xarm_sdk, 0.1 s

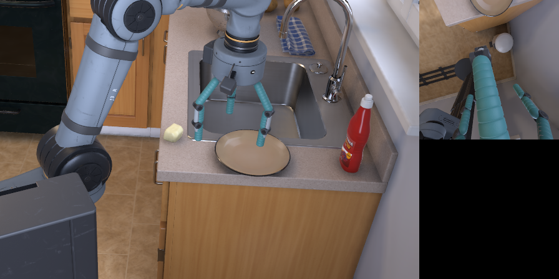R 117 -485 1186, 0 0 -100, 0 -100 0, 128. Base. Camera -697 69 1871, 69 -43 -58, -47 -88 9
arm.set_servo_cartesian([117.3, -485.4, 1186.0, -180.0, 0.1, 0.0])
arm.set_gripper_position(850)
base.move(0.0, 0.0, 0.0)

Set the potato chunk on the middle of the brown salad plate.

arm.set_servo_cartesian([118.2, -485.1, 1186.1, -180.0, 0.0, 0.0])
base.move(-20.8, -39.5, 3.3)
